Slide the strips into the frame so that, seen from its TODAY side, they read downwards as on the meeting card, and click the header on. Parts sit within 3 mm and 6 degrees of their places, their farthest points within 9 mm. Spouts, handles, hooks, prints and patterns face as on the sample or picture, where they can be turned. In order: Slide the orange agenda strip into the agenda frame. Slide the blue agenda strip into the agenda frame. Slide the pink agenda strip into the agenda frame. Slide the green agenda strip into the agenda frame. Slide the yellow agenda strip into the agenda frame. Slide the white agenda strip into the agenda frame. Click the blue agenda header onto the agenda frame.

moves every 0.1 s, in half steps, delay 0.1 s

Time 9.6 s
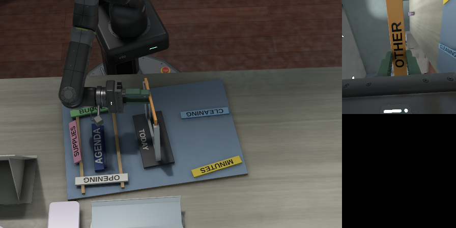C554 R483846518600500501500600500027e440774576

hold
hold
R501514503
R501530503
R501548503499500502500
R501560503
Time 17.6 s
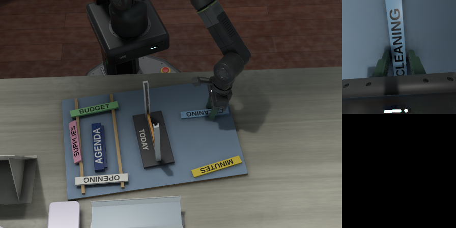C554 R532899541479598497487500599027e511774597

hold
hold
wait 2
R492478491500494494500
R487458481500486487500
R478444472500480481500
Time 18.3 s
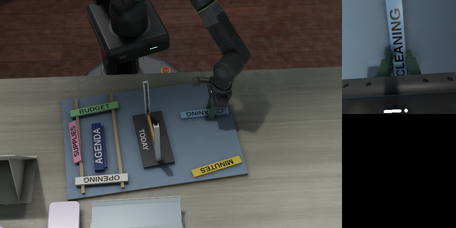C554 R531896540482598497484501599027e507771597

R475440467500476475500
R474440464497476472500
R473442466493476470500
R472442470491476470500
R470442469489476469500
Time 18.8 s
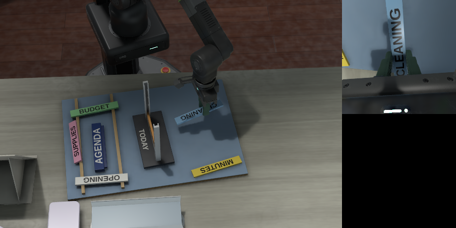C554 R525881531508599491465511593027e491761601

R469442471488478471500
R469442473486478470500
R468444475484478472500
R467446479482478471500
R468446481482480471500
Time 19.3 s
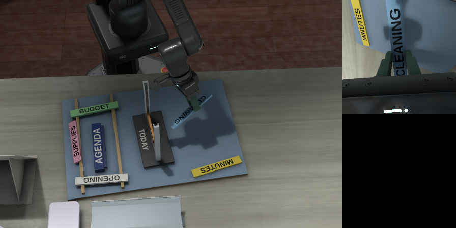C554 R517868524534593484453531583027e479755605

R468448481482480471500
R471454484484478472500
R475456486484478472500
R478460489484478472500
R480462489482478471500
